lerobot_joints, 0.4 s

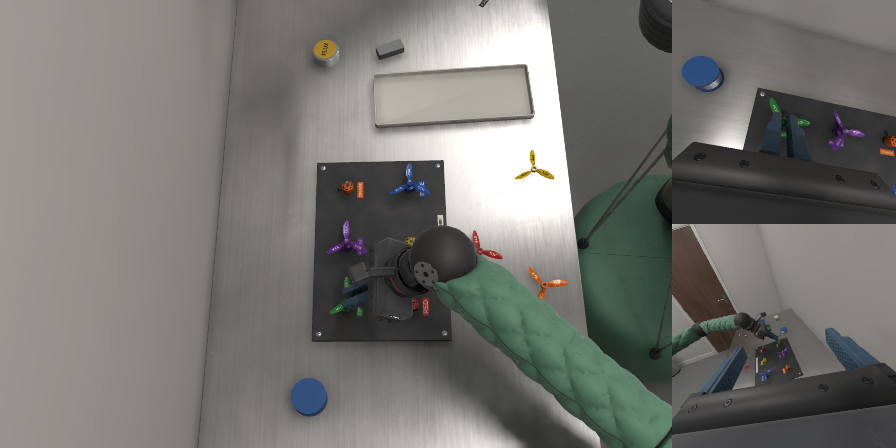R joints 71 127 -60 119 -3 42 -68, 461 -654 328, 81 57 -14, 57 -82 -4, 110. L joints 89 8 -83 95 -117 68 45, 770 -307 62, 43 -45 -78, -72 -70 0, 9. Torso joints 476. Camera 989 9 1178, -23 -34 -91, -72 69 -8
{"right_j1.pos": 70.7, "right_j2.pos": 126.8, "right_j3.pos": -59.7, "right_j4.pos": 118.6, "right_j5.pos": -3.3, "right_j6.pos": 41.7, "right_j7.pos": -68.0, "right_grip.pos": 100, "left_j1.pos": 88.9, "left_j2.pos": 8.4, "left_j3.pos": -82.9, "left_j4.pos": 95.4, "left_j5.pos": -116.9, "left_j6.pos": 67.9, "left_j7.pos": 44.7, "left_grip.pos": 9, "t1.pos": 475.7}

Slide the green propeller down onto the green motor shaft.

{"right_j1.pos": 70.7, "right_j2.pos": 126.9, "right_j3.pos": -59.7, "right_j4.pos": 118.7, "right_j5.pos": -3.3, "right_j6.pos": 41.7, "right_j7.pos": -68.0, "right_grip.pos": 100, "left_j1.pos": 88.4, "left_j2.pos": 7.7, "left_j3.pos": -83.2, "left_j4.pos": 94.5, "left_j5.pos": -117.5, "left_j6.pos": 67.3, "left_j7.pos": 44.5, "left_grip.pos": 6, "t1.pos": 475.8}
